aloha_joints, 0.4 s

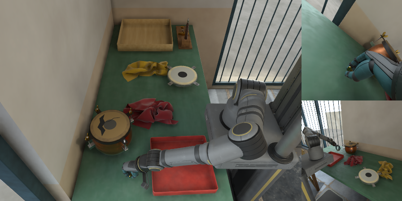R joints -76 74 -56 99 61 19 22, 511 183 39, 0 0 -100, 92 -38 0, 5, tips 13 30 104, 18 45 105, 3 49 105. Torso joints 587. Base. Camera 418 604 945, 1 -69 -73, -100 -1 0
[-1.323, 1.298, -0.971, 1.726, 1.067, 0.325, 0.381, 0.06, 0.013, 0.030, 0.104, 0.018, 0.045, 0.105, 0.003, 0.049, 0.105, 0.587, 0.000, 0.000, 0.000]

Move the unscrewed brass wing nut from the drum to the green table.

[-1.303, 1.368, -0.937, 1.680, 1.083, 0.301, 0.424, 0.00, 0.012, 0.036, 0.102, 0.018, 0.044, 0.104, 0.004, 0.044, 0.103, 0.587, 0.000, 0.000, 0.000]
